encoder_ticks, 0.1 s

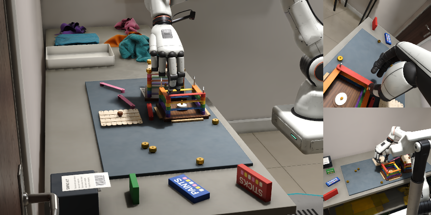R joints 10 22 84 7 99 -137, 606 38 145, 0 1 -100, 2 100 1, 28, tips 21 41 176, 34 91 178, 10 91 178, -14 58 89, -31 56 81. Torso joints 374. Base. Camera 981 1706 711, -18 -92 -36, -98 20 0
2161,2293,3006,2126,3178,490,28,21,41,176,34,91,178,10,91,178,-14,58,89,-31,56,81,374,0,0,2048

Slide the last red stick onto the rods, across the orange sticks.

2182,2382,2936,2203,3178,479,29,21,41,176,34,91,178,9,91,178,-14,58,92,-30,56,84,374,0,0,2048
